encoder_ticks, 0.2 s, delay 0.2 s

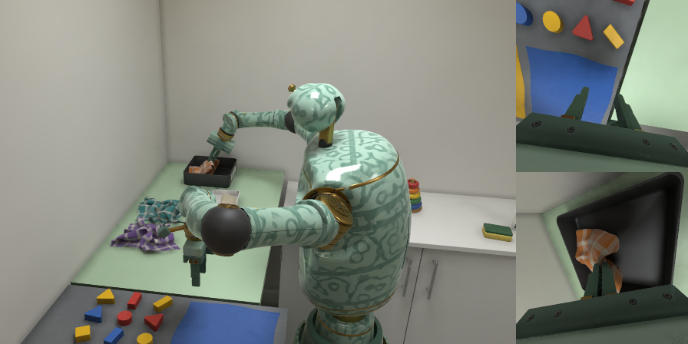R joints 104 71 -103 58 -92 63 53, 592 -626 88, 46 0 -89, -89 -4 -46, 3. L joints 136 53 -126 130 -105 84 45, 409 231 124, 0 0 -100, 1 -100 0, 47. Torso joints 228. Base. Camera 128 1188 857, 13 -91 -40, -99 -15 3
3232,2860,874,2706,1002,2760,2656,3,3590,2655,612,3527,849,3006,2562,47,228,0,0,2048

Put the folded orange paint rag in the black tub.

3231,2863,872,2710,1000,2764,2656,1,3590,2655,612,3527,849,3006,2562,47,228,0,0,2048
